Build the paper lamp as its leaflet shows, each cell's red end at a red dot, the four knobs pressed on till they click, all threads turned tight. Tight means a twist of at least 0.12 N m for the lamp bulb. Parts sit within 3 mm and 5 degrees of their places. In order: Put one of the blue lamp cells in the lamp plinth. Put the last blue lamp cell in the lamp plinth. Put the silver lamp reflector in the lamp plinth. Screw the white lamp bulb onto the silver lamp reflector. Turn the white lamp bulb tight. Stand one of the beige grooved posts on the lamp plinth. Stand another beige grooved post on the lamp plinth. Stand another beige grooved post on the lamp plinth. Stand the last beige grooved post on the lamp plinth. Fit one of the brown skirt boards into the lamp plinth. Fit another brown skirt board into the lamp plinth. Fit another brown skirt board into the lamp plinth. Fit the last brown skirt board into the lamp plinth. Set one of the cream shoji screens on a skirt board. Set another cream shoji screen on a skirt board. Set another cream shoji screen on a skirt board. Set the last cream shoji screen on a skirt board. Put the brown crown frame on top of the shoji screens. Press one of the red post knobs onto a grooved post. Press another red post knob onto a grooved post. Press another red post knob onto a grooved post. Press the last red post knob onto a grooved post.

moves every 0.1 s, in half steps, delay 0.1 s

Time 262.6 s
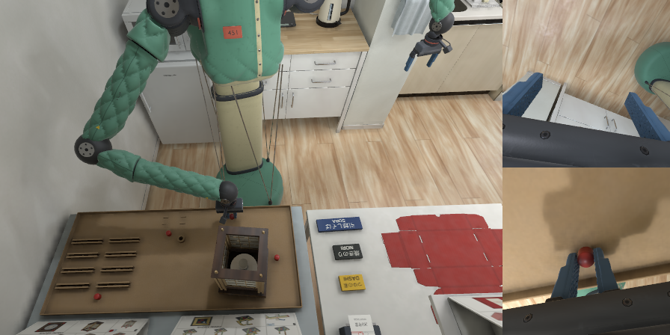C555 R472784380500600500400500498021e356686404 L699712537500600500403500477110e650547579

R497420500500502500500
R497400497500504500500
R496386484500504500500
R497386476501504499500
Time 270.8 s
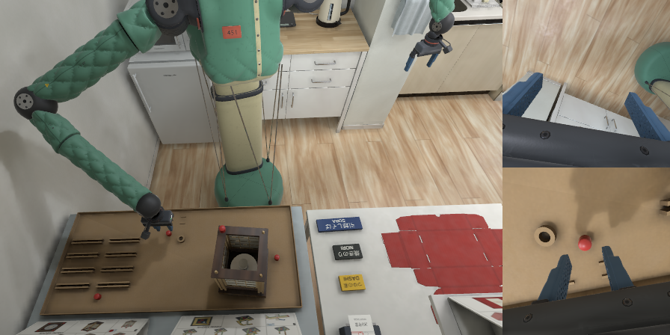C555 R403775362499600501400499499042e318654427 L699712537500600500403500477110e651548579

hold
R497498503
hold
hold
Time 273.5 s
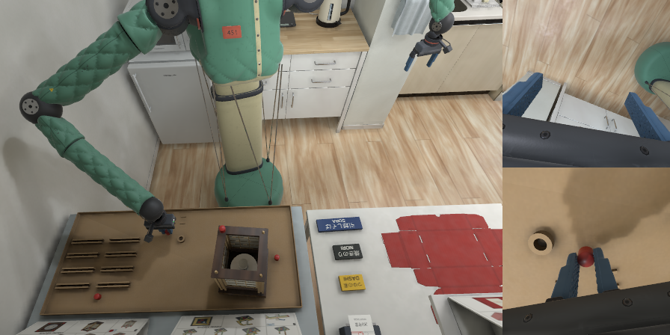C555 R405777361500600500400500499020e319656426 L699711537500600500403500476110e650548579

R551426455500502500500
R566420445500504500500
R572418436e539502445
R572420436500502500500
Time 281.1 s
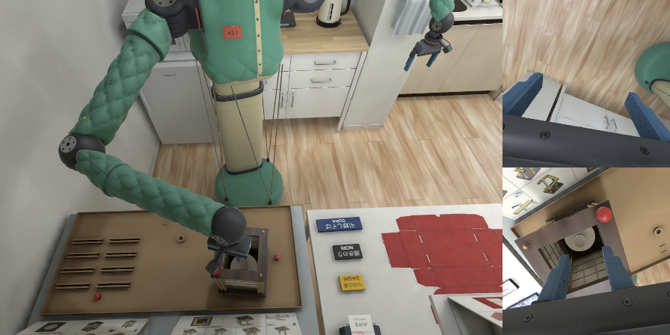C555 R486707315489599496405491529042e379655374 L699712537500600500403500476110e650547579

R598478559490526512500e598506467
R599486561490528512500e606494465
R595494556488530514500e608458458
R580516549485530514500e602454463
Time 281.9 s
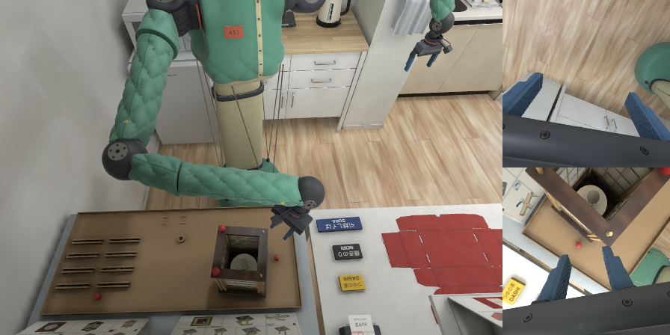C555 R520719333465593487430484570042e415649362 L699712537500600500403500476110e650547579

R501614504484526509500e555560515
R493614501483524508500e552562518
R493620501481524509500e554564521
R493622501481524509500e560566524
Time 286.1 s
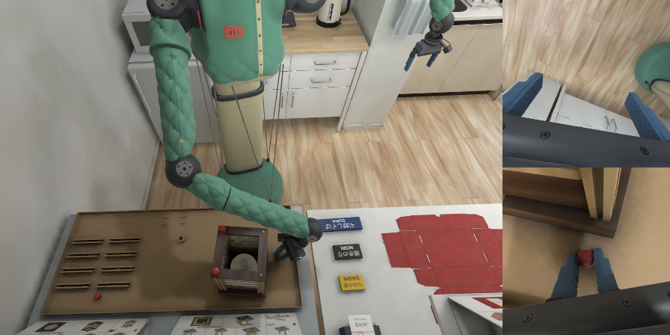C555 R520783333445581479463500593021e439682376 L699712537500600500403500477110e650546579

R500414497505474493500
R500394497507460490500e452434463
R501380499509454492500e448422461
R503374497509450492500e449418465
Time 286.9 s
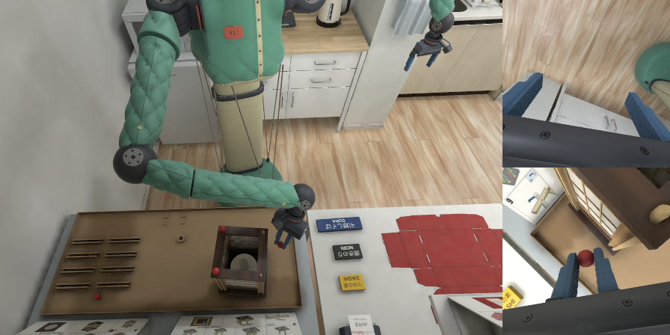C555 R520735330477588458412500548021e412649363 L699711537500600500403500476110e650547579

R466394439494438497500
R452416424493440498500
R443434411489440500500
R444454413489446500500
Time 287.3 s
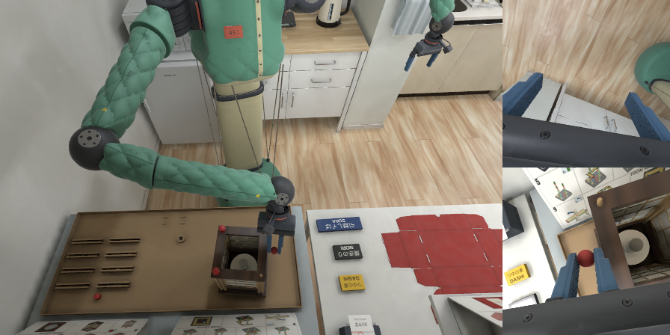C555 R510715312502585447400502499021e392632364 L699711537500600500403500476110e650547579

R452474424487454501500
R463492442487462501500
R480514469492476500500
R492522488494488500500
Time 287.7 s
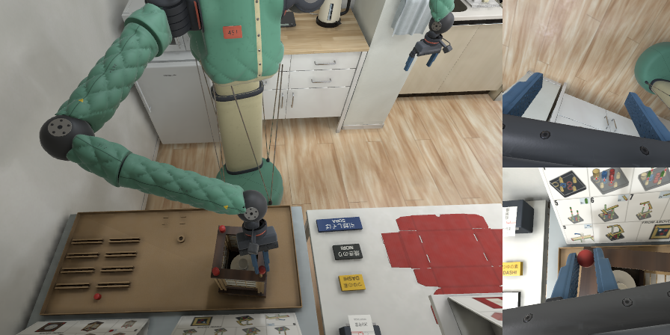C555 R504714301514581443403500476021e381629367 L699711537500600500403500476110e650547579

R497518500
R497504503500498500500
hold
hold
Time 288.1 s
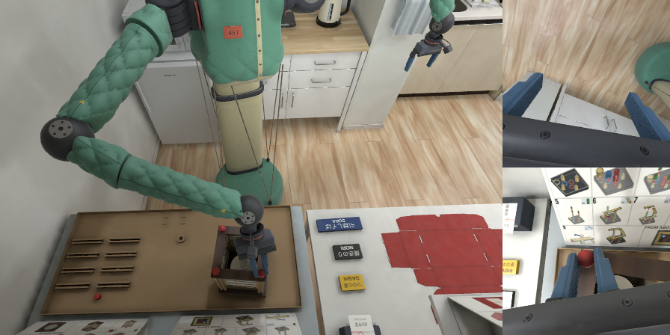C555 R503717301515581443403500474021e380630367 L699712537500600500403500477110e650547579

hold
hold
R497500503
R497504503
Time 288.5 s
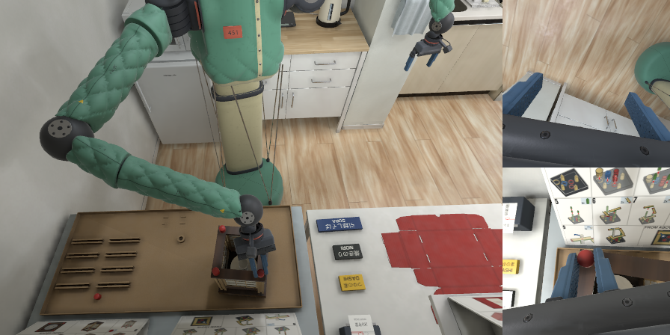C555 R503717301515581443403500474021e380630367 L699711537500600500403500477110e650547579

R497506503
R497506503
R497506503
R497506503
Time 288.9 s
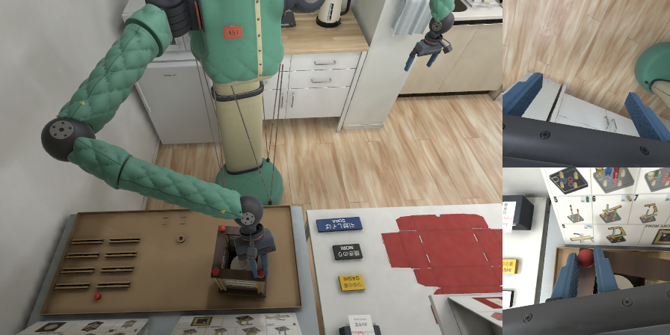C555 R503719301515581443403500474021e380631367 L699711537500600500403500476110e650547579

R497506503
R496506501
R497506500
R499506501
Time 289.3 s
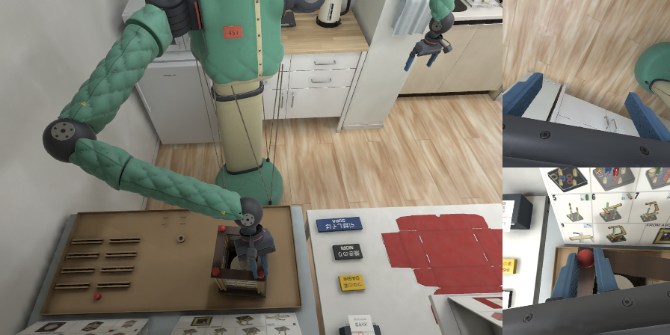C555 R503721301515581443403500474021e381633367 L699711537500600500403500476110e650547579

R497506503
R497496503
hold
hold
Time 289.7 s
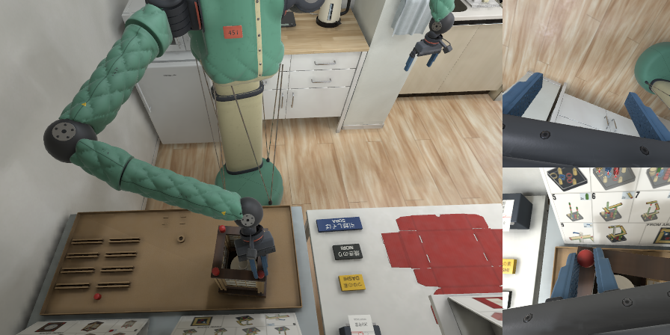C555 R503721302515581443403500474021e381633367 L699711537500600500403500476110e650547579

hold
hold
hold
R497496503500500500512
hold
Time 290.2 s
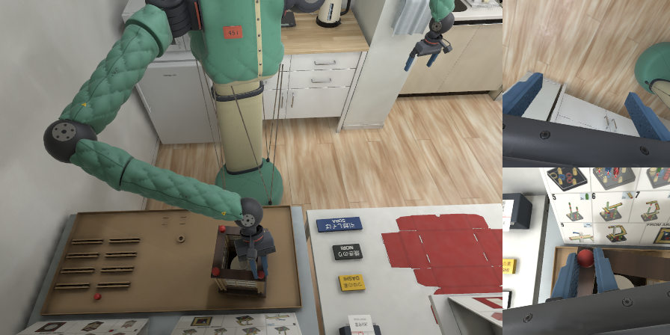C555 R503721302515581443403500474022e381633367 L699711537500600500403500477110e650547579

hold
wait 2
R496490501
R496478501
R499478501507500502500
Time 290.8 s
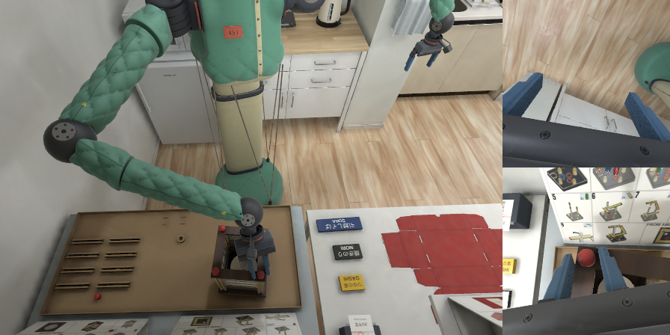C555 R503720301515581443403500474033e380632367 L699711537500600500403500477110e650547579

R499488501521500505500
R499494501529500508500
R499496501532500508500
R497496503532500508500
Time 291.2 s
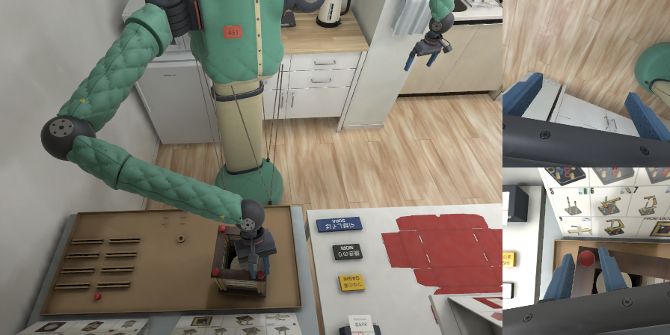C555 R503718301511590457403500474033e384628365 L699711537500600500403500476110e650547579

R494494503532500508500
R496494504532500508500
R498494504532500508500
R497492503532500508500
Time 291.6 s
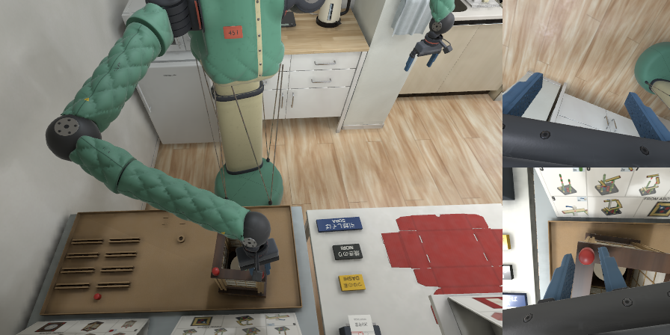C555 R503718302505598483403500474033e390626363 L699711537500600500403500476110e650547579

R497492503534500510500e553500487
R497494503524500508500
hold
R496498504503500500500
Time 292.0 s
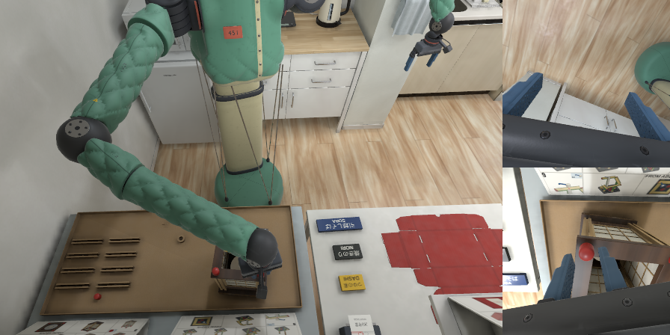C555 R503717302500600499403500474033e396626362 L699712537500600500403500477110e650547579

R496496504500500500467
hold
hold
hold
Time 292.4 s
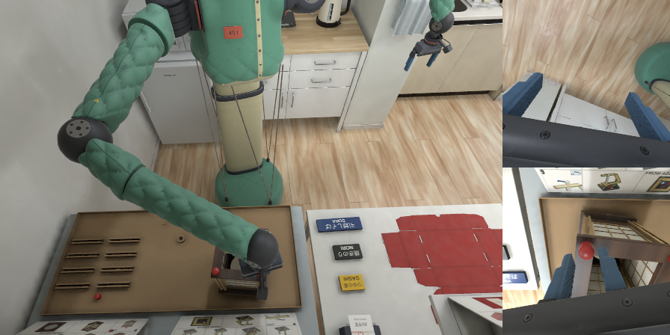C555 R503717302500600500403500474011e396626362 L699711537500600500403500476110e650547579

hold
R497502500
R496508501
R497514503
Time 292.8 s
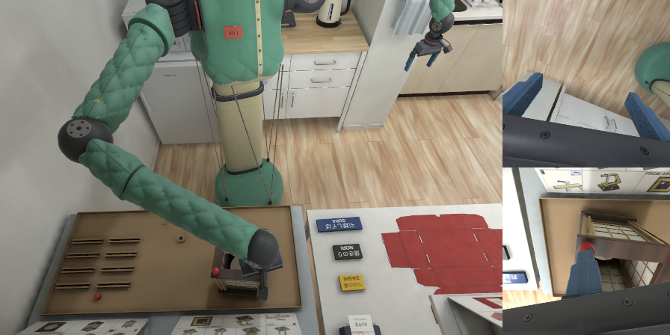C555 R503717302500600500403500474000e396627362 L699712537500600500403500476110e650547579

R497514503
R497514503
hold
R496514501
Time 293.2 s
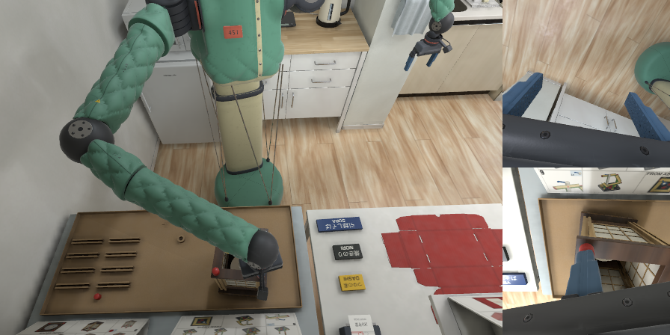C555 R503718302500600499403500474000e397627362 L699711538500600500403500476110e650547579

hold
hold
R496492504
R496466504501500499540
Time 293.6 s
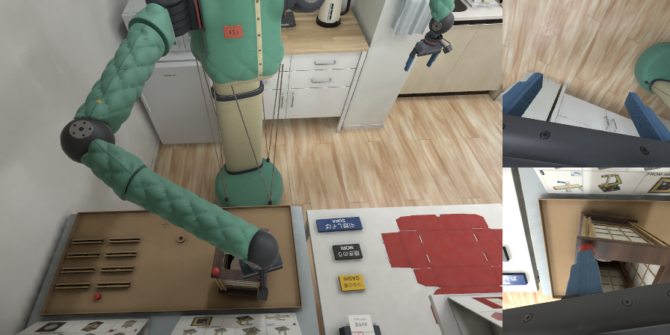C555 R503718302500600499403500474000e396627362 L699712537500600500403500476110e650547579

R490434501501502499540e499470499
R480418502500502500540e487462501
R463430504500504500530e479466503
R439452505500508500500e464480508
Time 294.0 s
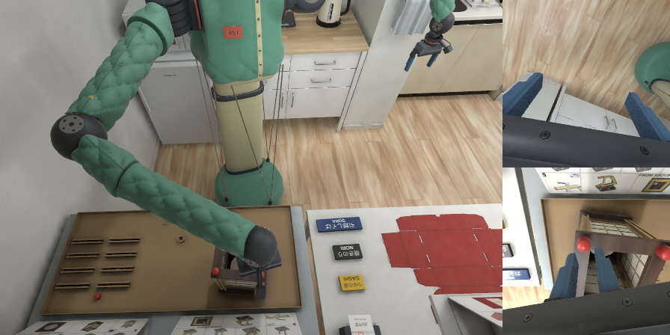C555 R501706302500600500403500475042e391620363 L699712537500600500403500477110e650547579

R412482499500512500500e447498516
R394516497500514500500e438512521
R388538494500516500500e438514524
R390546498500516500500
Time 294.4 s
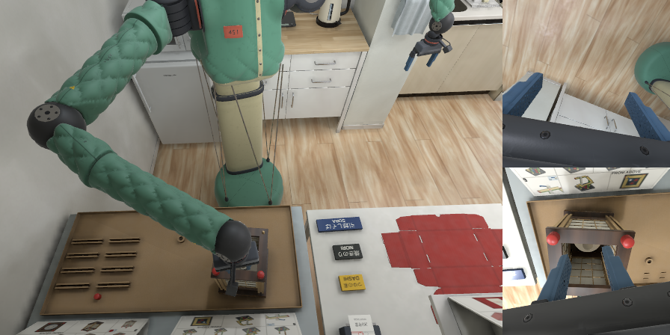C555 R481705302500600499401500484042e375620369 L699711538500600500403500476110e650547579

R390548498500516500500
R387550498500516500500
R391550500500514500500e448520532
R388548500500514500500e448512532
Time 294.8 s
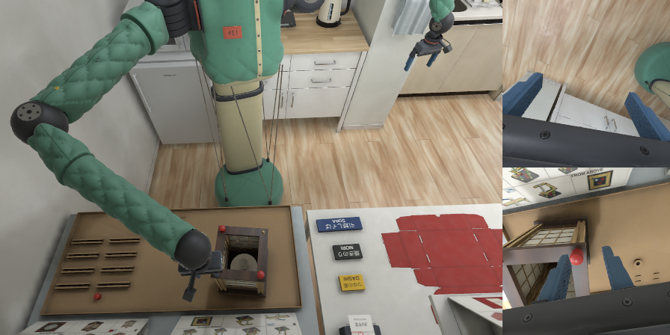C555 R458716301500600499400500496042e360624377 L699711537500600500403500476110e650547579

R388548500500516500500e453516532
R387552498500516500500e456522532
R388550497500514500500e460520531
R388552497500514500500e463518528
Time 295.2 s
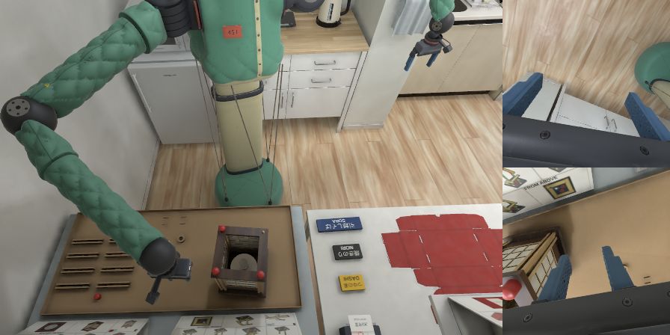C555 R434727301500600500400500507042e348627385 L699711537500600500403500476110e650547579

R387550498500516500500
R390548498500516500500
R387548498500516500500
R390550498500516500500e478518523
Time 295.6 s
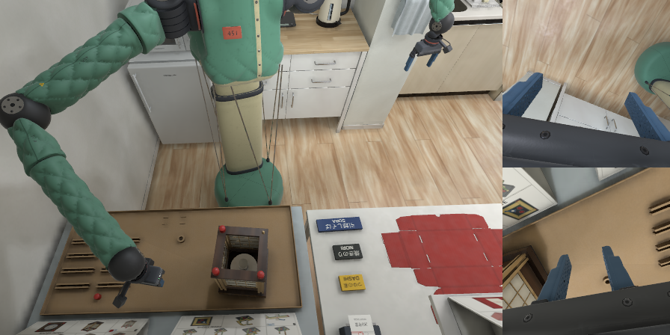C555 R410739300500600500402500519042e339631393 L699711537500600500403500477110e650548579

R390550498500514500500e482514519
R390550498499514501500e482516522
R387552498499516501500e485522519
R387550498499516499500e488522516
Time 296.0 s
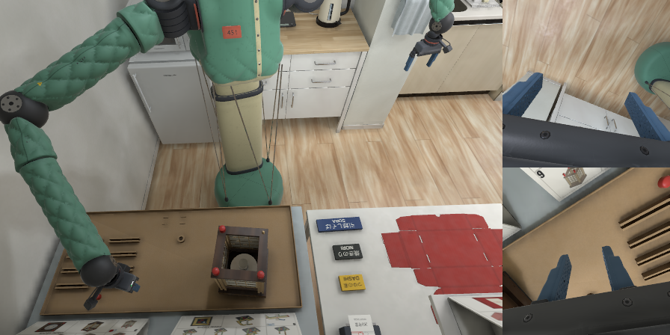C555 R386750300500600500405500530042e334634399 L699711537500600500403500477110e650548579

R390548498499514499500e492522512
R387550498500516500500e497526511
R394552497500514500500e506530503
R400554497499514501500e510532499
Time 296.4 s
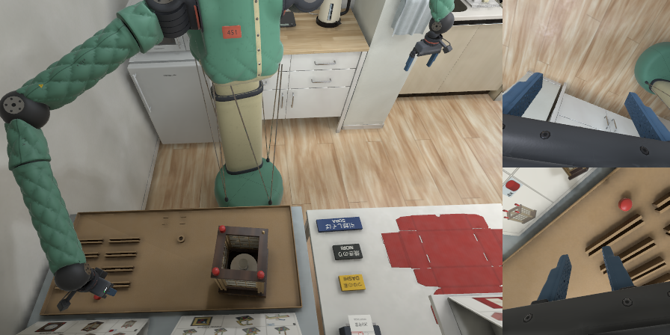C555 R362762299501600500409501541042e332639402 L699711537500600500403500476110e650548579

R417552498499512501500e516534494
R438550500499508501500
R463544501499506501500
R486534502
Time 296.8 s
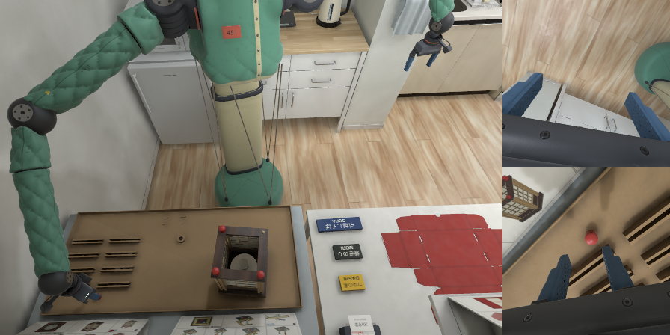C555 R345773299500600500412500548042e334646401 L699711537500600500403500476110e650548579

R499518501500500500500
hold
hold
hold
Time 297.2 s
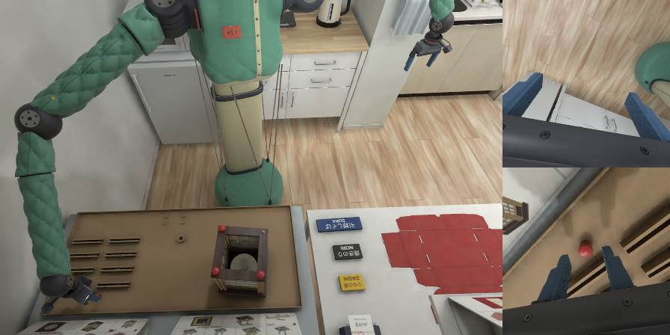C555 R345777299500600500413500549042e335648401 L699711537500600500403500477110e650548579

hold
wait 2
R500500503
hold
hold
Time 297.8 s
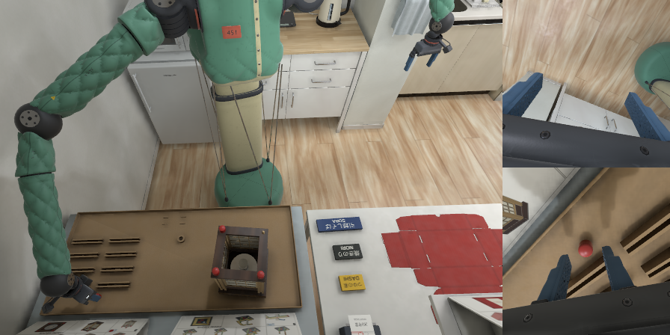C555 R345778299500600500413500549042e335648401 L699711537500600500403500477110e650548579

hold
R501512501
R503526503
R503532503
R501530501
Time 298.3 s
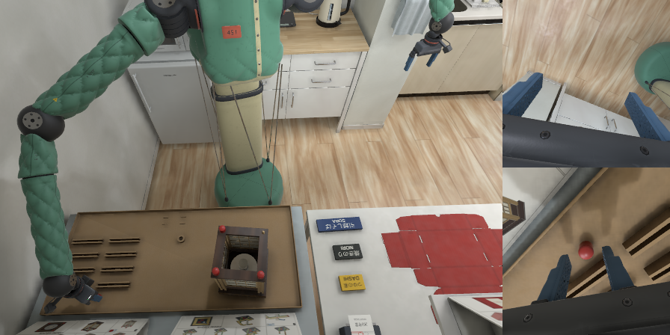C555 R345781299500600500413500549042e338651400 L699711537500600500403500476110e650548579

R500520503
hold
hold
R500496503499500501460
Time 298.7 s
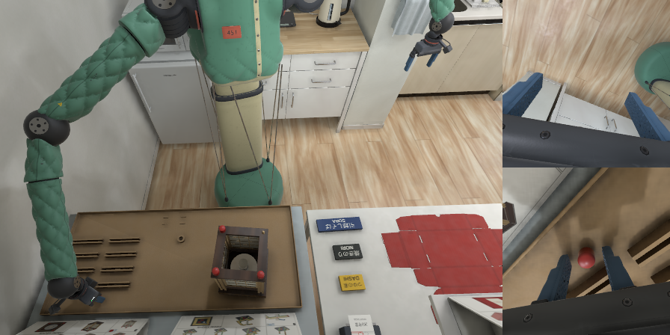C555 R345785299500600500413500549042e339653399 L699711537500600500403500477110e650548579

R500498503499500501460
R499498501500500500460
R499498501500500500466
hold
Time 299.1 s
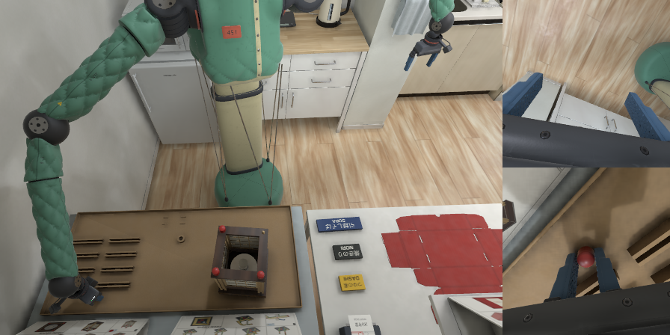C555 R345785299500600500413500549020e339653399 L699711537500600500403500476110e650548579

hold
hold
hold
R499474501e500486494
R501448501e486470502
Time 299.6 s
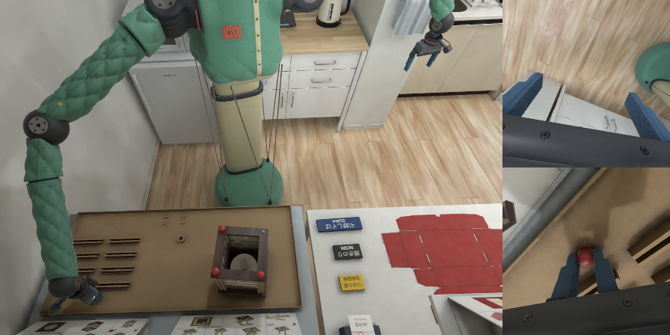C555 R345785299500600500413500549020e338651400 L699711537500600500403500476110e650548579

R506422503e474456507
R517410506e471452513
R538402511501502499500e471452516
R563402518e474450516
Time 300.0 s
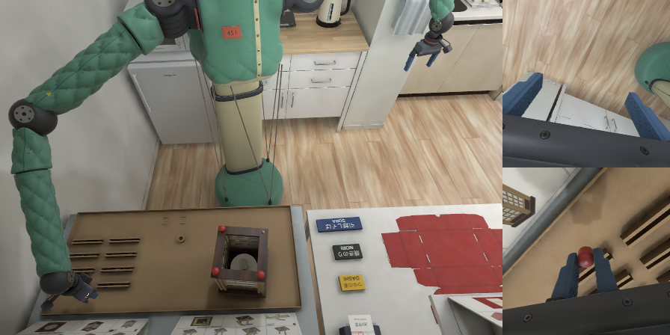C555 R348768300500600499413500549020e330640404 L699711537500600500403500476110e650548579

R584418523501502499500e486460505
R599432525e494470500
R611446529501502499500e503480492
R611456529500502500500
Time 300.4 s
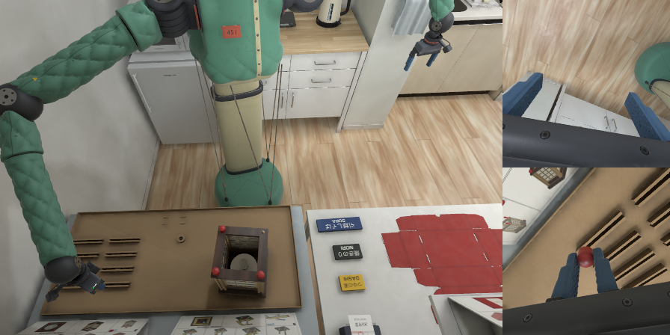C555 R367751304500600499413500550020e327632406 L699711537500600500403500476110e651548579

R613458529500502500500
R612460530
R612458530501502499500e522490474
R613456532e528488469
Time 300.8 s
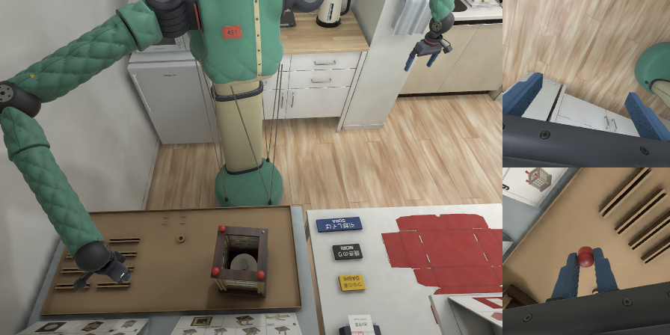C555 R395742311500600499414500552020e329629403 L699711537500600500403500477110e650548579

R612458530500502500500e531492466
R612458530e537496463
R608460529501502499500e537498463
R609458527501502499500e544496459
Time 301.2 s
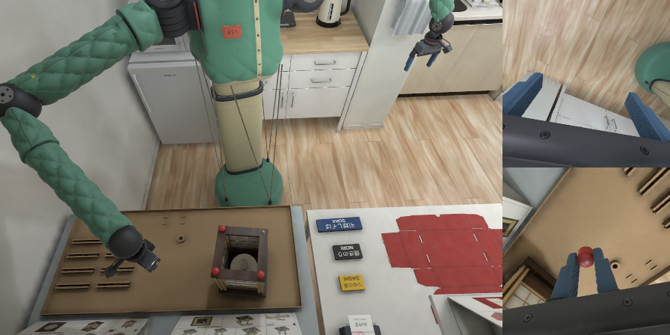C555 R417734316499600499415500553020e335627396 L699711537500600500403500477110e651547579

R612458530e549496455
R609458530500502500500e553496454
R611460532e559496451
R611456532501502499500e561494452
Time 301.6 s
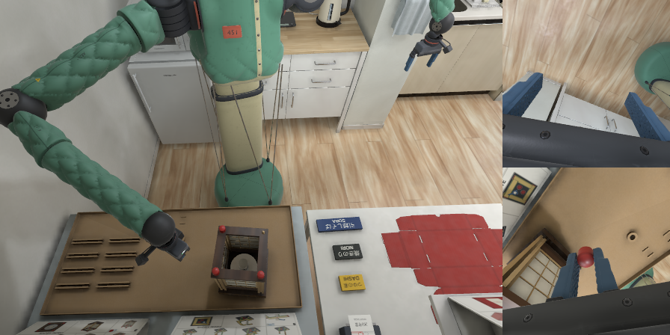C555 R442725322500600499416500554020e345626387 L699711537500600500403500477110e650547579

R606458530e566496453
R609458530500502500500e571496451
R611458529e577498451
R611458529500502500500e583498451
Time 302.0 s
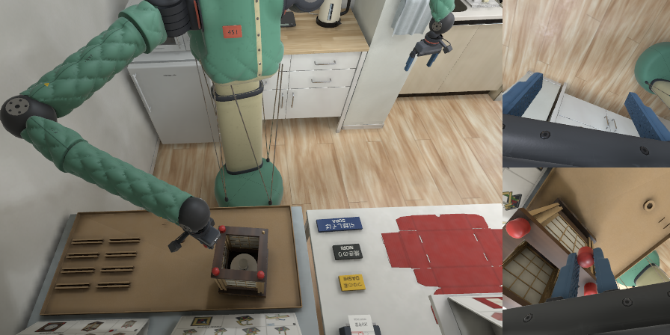C555 R466717327499600499417500555020e358625378 L699712537500600500403500476110e650547579

R609460530e583492454
R606464530500502497500e585492457
R605472528
R597488525500502500500
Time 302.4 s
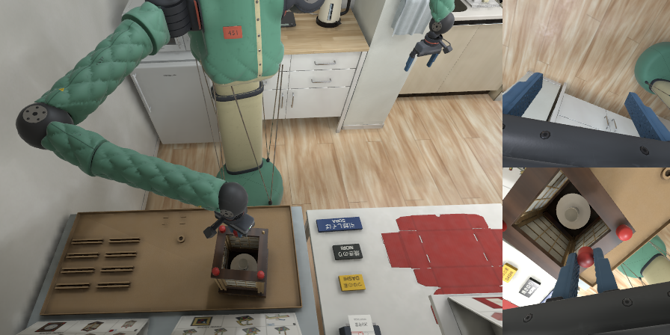C555 R494708334500600499417500556020e375623369 L699711537500600500403500477110e650547579

R574514521500502500500
R550534516
R521542508
R503538503e523522495
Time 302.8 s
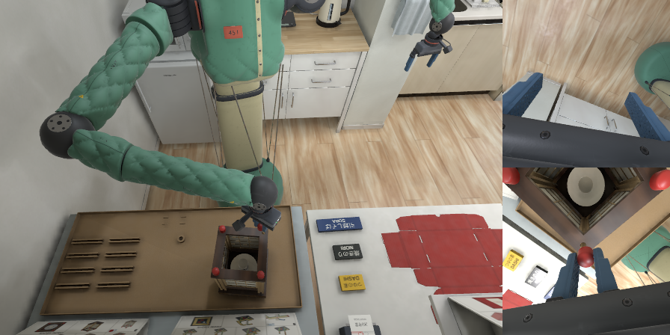C555 R506714337500600500418500557020e386628365 L699712537500600500403500477110e650547579

R497520503e520510495
R497504503
hold
hold
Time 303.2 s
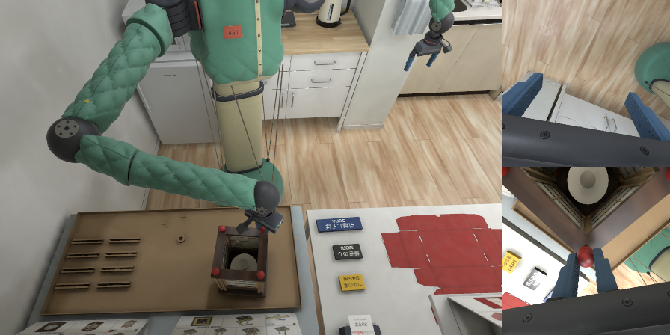C555 R506717337500600499418500557020e387628365 L699711537500600500403500476110e650547579

R499498501
R497500500500502500500
R497504500
R496506501
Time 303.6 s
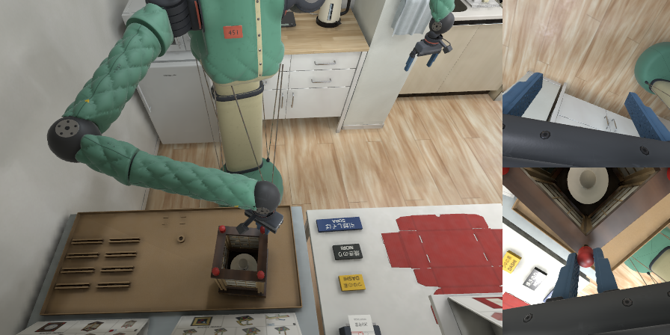C555 R506718337500600500418500558020e387629365 L699712537500600500403500476110e650547579

R496506501
R496506501
R499506501
R499508501
